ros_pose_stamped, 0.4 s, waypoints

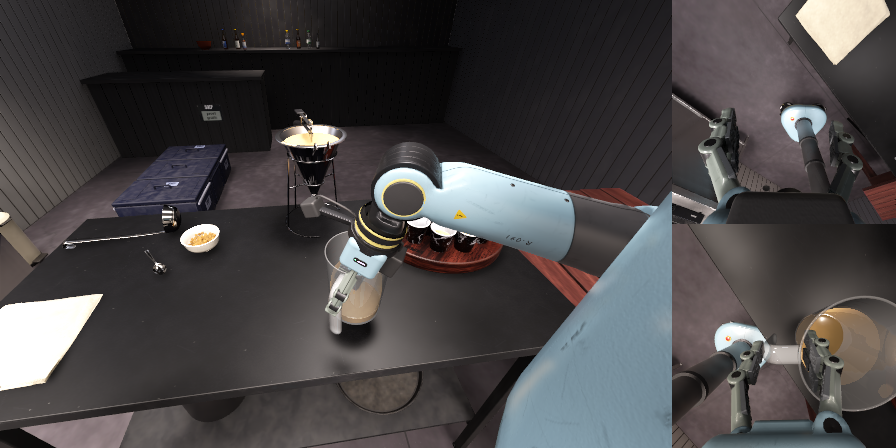R 295 -306 159, 31 9 -95, 25 -97 -1, 52. L 615 241 318, 0 0 -100, 0 -100 0, 104. Camera 124 -69 512, 49 -64 -59, -79 -61 0
right_pose: {position: {x: 0.2953, y: -0.3062, z: 0.1587}, orientation: {x: -0.979, y: -0.123, z: -0.162, w: 0.023}}
right_gripper: {position: 0.0518}
left_pose: {position: {x: 0.6147, y: 0.2414, z: 0.3179}, orientation: {x: 1.000, y: 0.000, z: 0.000, w: 0.000}}
left_gripper: {position: 0.1040}

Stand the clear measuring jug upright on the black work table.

right_pose: {position: {x: 0.2905, y: -0.3051, z: 0.1148}, orientation: {x: -0.979, y: -0.122, z: -0.160, w: 0.020}}
right_gripper: {position: 0.0417}
left_pose: {position: {x: 0.6149, y: 0.2411, z: 0.3179}, orientation: {x: 1.000, y: 0.000, z: 0.000, w: 0.000}}
